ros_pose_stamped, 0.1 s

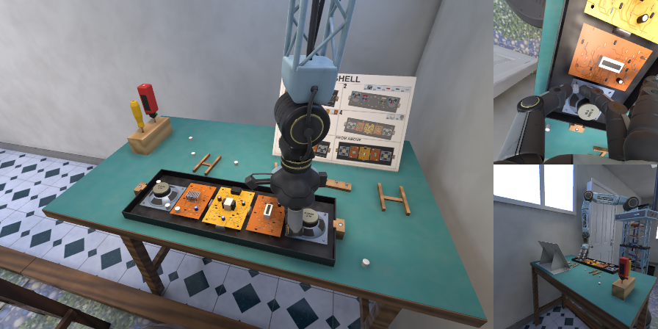R 467 -301 52, 0 -1 -100, 89 46 0, 11, tips 0 -18 176, 30 120 162, 0 16 178, -30 119 162. Base. Camera 87 -413 523, 69 41 -60, 48 -88 -4
pose: {position: {x: 0.4671, y: -0.3013, z: 0.0524}, orientation: {x: 0.518, y: 0.855, z: -0.003, w: 0.003}}
gripper: {position: 0.0105}
thumb: {thumb_x: 0.0000, thumb_y: -0.0180, thumb_z: 0.1757}
index: {index_x: 0.0303, index_y: 0.1196, index_z: 0.1616}
middle: {middle_x: 0.0000, middle_y: 0.0159, middle_z: 0.1782}
ring: {ring_x: -0.0303, ring_y: 0.1185, ring_z: 0.1625}
base: {forward: 0.0000, left: 0.0000, turn_left: 0.000}

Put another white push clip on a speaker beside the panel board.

pose: {position: {x: 0.4676, y: -0.3004, z: 0.0472}, orientation: {x: 0.518, y: 0.855, z: -0.003, w: 0.003}}
gripper: {position: 0.0000}
thumb: {thumb_x: 0.0000, thumb_y: -0.0158, thumb_z: 0.1751}
index: {index_x: 0.0303, index_y: 0.1193, index_z: 0.1622}
middle: {middle_x: 0.0000, middle_y: 0.0126, middle_z: 0.1773}
ring: {ring_x: -0.0303, ring_y: 0.1185, ring_z: 0.1626}
